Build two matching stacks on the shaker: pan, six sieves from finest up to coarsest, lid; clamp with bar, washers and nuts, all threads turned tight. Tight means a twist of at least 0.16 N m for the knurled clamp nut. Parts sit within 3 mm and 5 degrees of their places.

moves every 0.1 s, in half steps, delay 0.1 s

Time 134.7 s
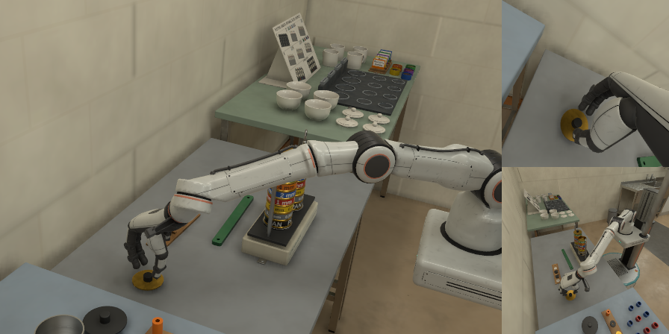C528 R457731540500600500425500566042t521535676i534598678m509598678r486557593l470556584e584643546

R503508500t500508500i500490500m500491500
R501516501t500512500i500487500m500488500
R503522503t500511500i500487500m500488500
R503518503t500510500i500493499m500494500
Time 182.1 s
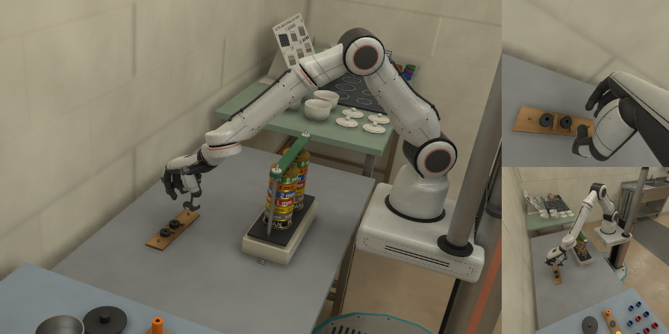C528 R468725606498600504429496570021t524537655i524596657m509562605r486557594l470555585e578595592

R492552494499492504500
R497538497499494504500
R500518500
R503506500
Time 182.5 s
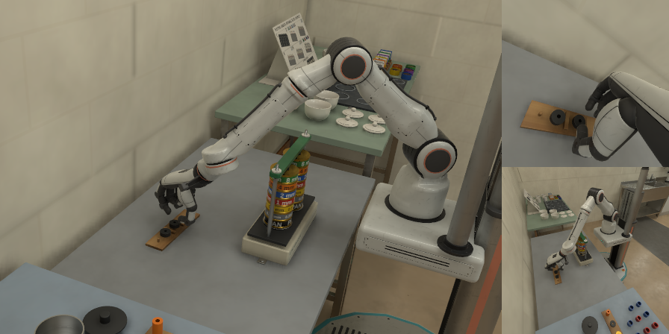C528 R466735604496600504425495566021t524537655i524596657m509562606r486557594l470555585e571601592

R503498500500500500500
hold
hold
hold
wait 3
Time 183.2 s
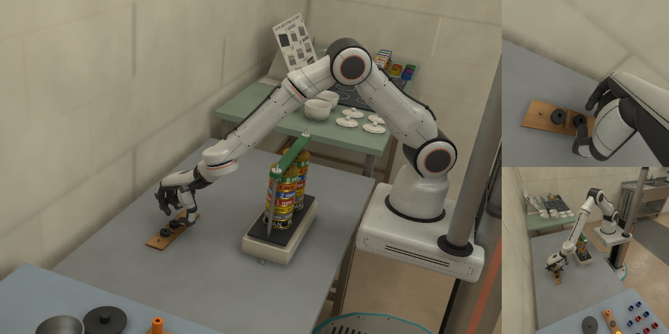C528 R466736604496600504425495566021t524537655i524596657m509562605r486557594l470555585e571602592

hold
R504512501
R504524501
R503528500
R501522501
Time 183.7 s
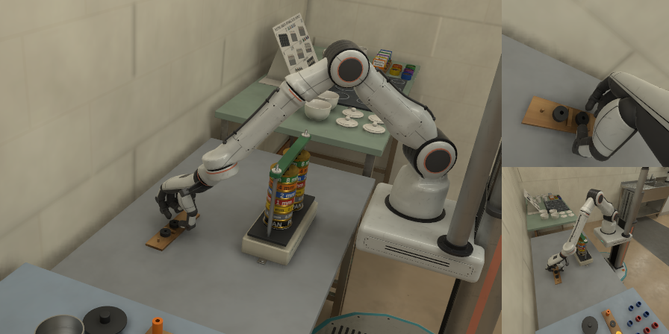C528 R466740604496600504425495566021t524537655i524596657m509562605r486557594l470555585e569604592

R501514501
R501504501
hold
hold
Rt500506500i500494500
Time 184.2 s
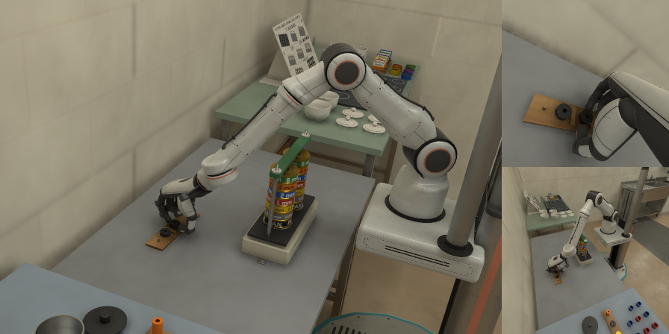C528 R466742604496600504425495566021t524537655i524596657m509562605r486557594l470555585e568605592

hold
hold
Rt500498499i500499499
Rt501501498i501496498m500500499r500500499l500500499
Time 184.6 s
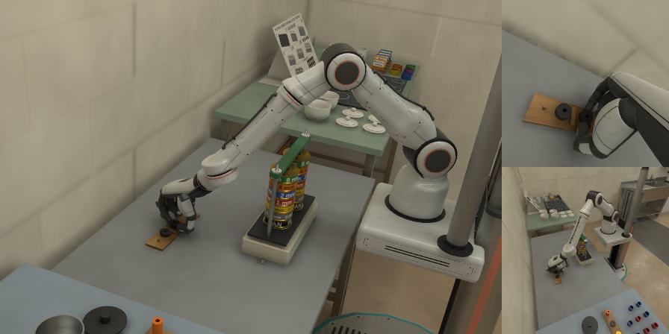C528 R466742604496600504425495566014t524541655i524591657m509562605r486557594l470555585e568605592

Rt501505497i502492496m500500495r500500496l501500496
Rt501509497i502490496l501501496
Rm500500495r500500496l501501496
Rt501510497i501491497m500500495r500500496l501501496
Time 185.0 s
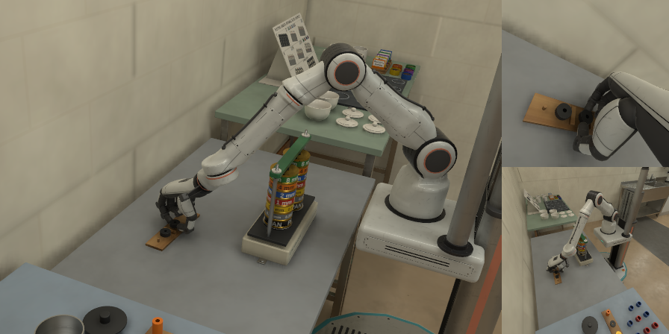C528 R466742604496600504425495566012t524541654i526588655m509562600r486557590l470556581e568605592

Rr500500496
Rt502510497m500500496r500501496l500501497
Rt502510497i501491497m500500496r500501496l500501497
hold
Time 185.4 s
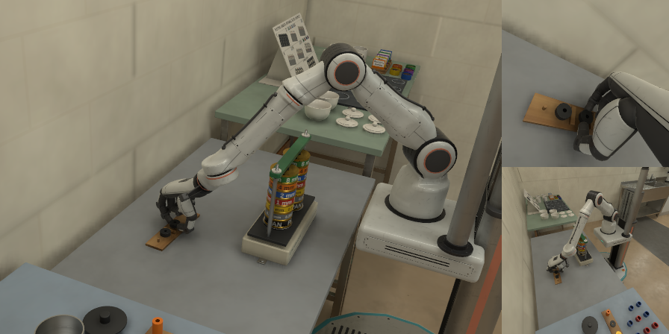C528 R466742604496600504425495566012t524542654i525588656m509562595r486558585l470557576e568605592

R503482500m500500496r499501496l500501497
R503454500
R510422499499502501500m500501497r499501497l500501498
R524398493500506500500
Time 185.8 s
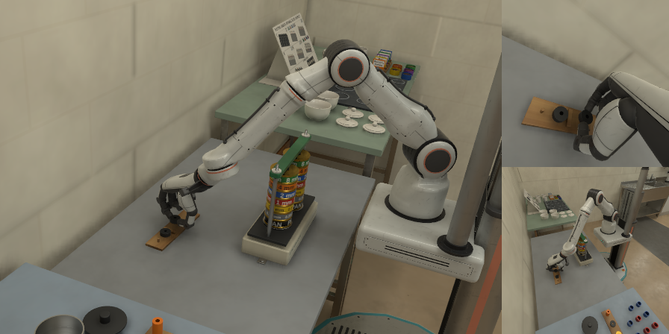C528 R466736604496600504425494566012t524542654i525588656m509562591r486559581l469558574e570603592

R538386488500508500500m500502498r500502498l500501499
R550386482500510497500
R557390481500510497500
R560392478500510497500
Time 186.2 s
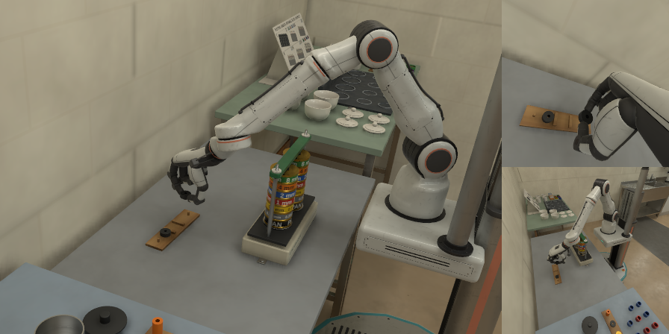C528 R475712601495600504429494571013t524542654i525588656m509564589r486560580l469559572e584589591

R564394480500512497500
R565394478500512497500
R570396477499512496500
R571396476499512496500
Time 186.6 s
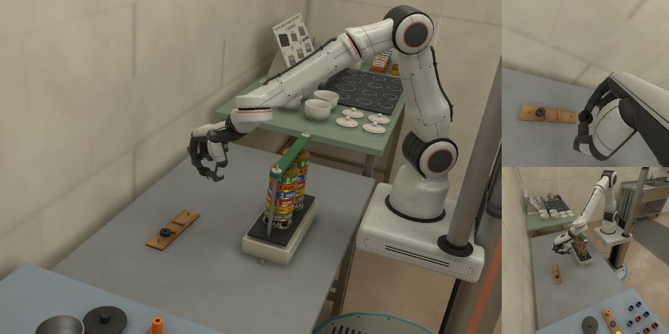C528 R488689596495600505436493576013t524542654i525588656m509564589r486560579l469559572e603578591

R574402476500512497500
R578406474501512496500
R587416472500512494500
R594424468499512496500
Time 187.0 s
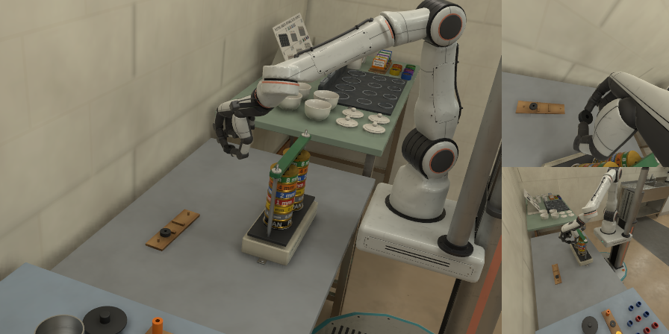C528 R504668591496600505443493582013t524542654i525588656m509564589r486560579l469559572e621573593

R601446466499510496500
R604476463500510497500
R594506468500508497500
R573530477500506494500
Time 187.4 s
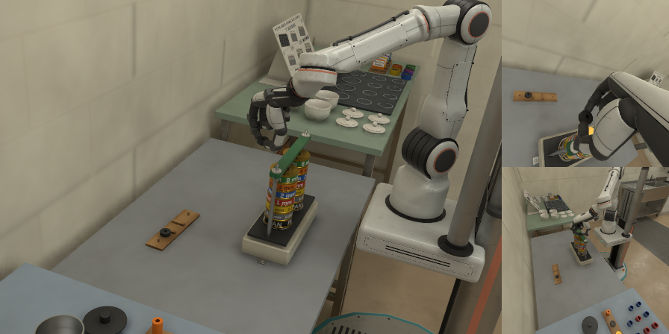C528 R526659583496600505449493586013t524542654i525588656m509564589r486560579l469559572e638571598

R547544485
R521542493499502496500
R508530500
R503512503499502499500
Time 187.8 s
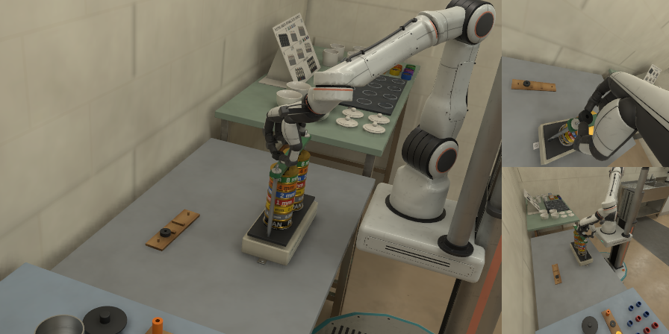C528 R534668580498600505451494587013t524542654i525588656m509564589r486560579l469559572e641571600

hold
R501498501
hold
R501502501
R501506501
